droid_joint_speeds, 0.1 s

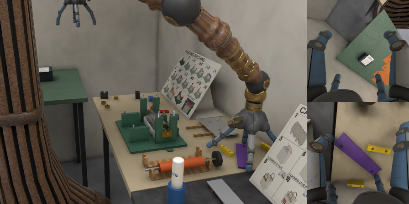R joints 47 71 -123 58 90 -52 -45, 719 -469 20, 0 0 -100, 49 87 0, 188, tips 0 -105 179, 141 0 162, 0 103 180, -142 0 161. L joints 14 93 100 130 -86 -80 -54, 205 660 383, 0 0 -100, 0 -100 0, 195, tips 0 110 179, 110 0 179, 0 -110 179, -110 0 179. Torso joints 546. Base. Camera 51 -1338 605, 30 89 -35, 95 -31 2

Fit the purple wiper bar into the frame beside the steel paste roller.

[-0.02, -0.01, -0.02, -0.04, 0.03, 0.02, -0.02, 0.13, 0.000, 0.038, 0.000, 0.000, 0.000, 0.000, 0.000, -0.041, 0.000, 0.000, 0.000, 0.000, -0.01, 0.00, -0.01, 0.00, -0.01, 0.00, 0.01, 0.00, 0.000, 0.000, 0.000, 0.000, 0.000, 0.000, 0.000, 0.000, 0.000, 0.000, 0.000, 0.000, -0.003, 0.000, 0.000, 0.00]
